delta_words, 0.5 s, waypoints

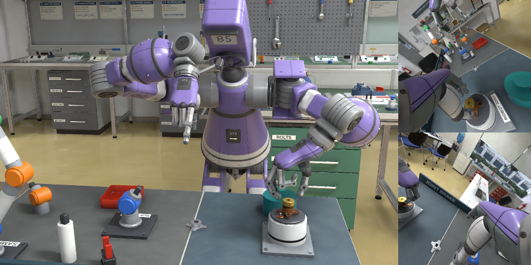R -28 307 1029, 0 100 0, -14 0 -99, 72, tips 15 -12 123, 15 105 124, 6 44 75, -10 40 66. L 206 429 934, 0 100 0, 100 0 0, 36, tips 15 -22 124, 24 -72 125, 6 -73 125, -10 -41 66. Base. Camera 558, 0 29 96, 100 1 0

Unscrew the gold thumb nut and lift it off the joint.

R open 1t500500500i500500500m500500500r500500500 L right 1 down 19 near 1 close 12t500490499i499506499m500506499r500500500 B500500500
